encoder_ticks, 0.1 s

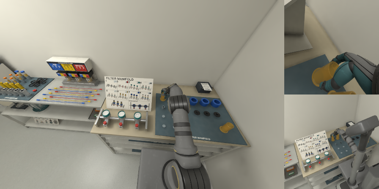R joints -10 60 -21 67 62 30 -62, 669 29 870, 0 0 -100, 94 33 0, 58, tips 13 4 104, 18 74 106, 3 75 105. Torso joints 577. Base. Camera 20 168 1550, 68 8 -73, 11 -99 0
1931,2732,1808,2808,2748,2394,1341,58,13,4,104,18,74,106,3,75,105,577,0,0,2048

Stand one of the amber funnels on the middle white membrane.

1930,2732,1808,2809,2748,2394,1341,58,13,5,105,18,73,106,3,75,106,577,0,0,2048
